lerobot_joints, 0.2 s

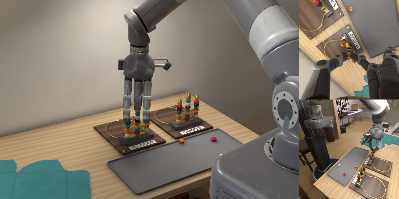R joints 18 53 12 75 -28 61 -158, 716 -123 148, 0 0 -100, -74 67 0, 10, tips 0 -18 176, 30 111 168, 0 15 178, -30 111 168. Torso joints 845. Camera -307 724 782, 68 -60 -42, -65 -76 3
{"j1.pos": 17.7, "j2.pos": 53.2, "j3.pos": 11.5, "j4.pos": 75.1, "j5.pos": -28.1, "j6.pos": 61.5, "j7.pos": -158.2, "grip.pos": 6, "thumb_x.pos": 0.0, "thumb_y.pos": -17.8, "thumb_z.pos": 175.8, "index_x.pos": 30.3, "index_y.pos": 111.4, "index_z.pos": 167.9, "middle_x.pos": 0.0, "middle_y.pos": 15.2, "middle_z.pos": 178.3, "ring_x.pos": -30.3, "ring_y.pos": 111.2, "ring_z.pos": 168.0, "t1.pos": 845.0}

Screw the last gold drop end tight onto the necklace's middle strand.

{"j1.pos": 15.3, "j2.pos": 52.9, "j3.pos": 7.6, "j4.pos": 75.1, "j5.pos": -24.1, "j6.pos": 61.1, "j7.pos": -140.9, "grip.pos": 0, "thumb_x.pos": 0.0, "thumb_y.pos": -12.9, "thumb_z.pos": 173.9, "index_x.pos": 30.3, "index_y.pos": 112.4, "index_z.pos": 166.9, "middle_x.pos": 0.0, "middle_y.pos": 7.4, "middle_z.pos": 175.3, "ring_x.pos": -30.3, "ring_y.pos": 112.2, "ring_z.pos": 167.0, "t1.pos": 845.0}
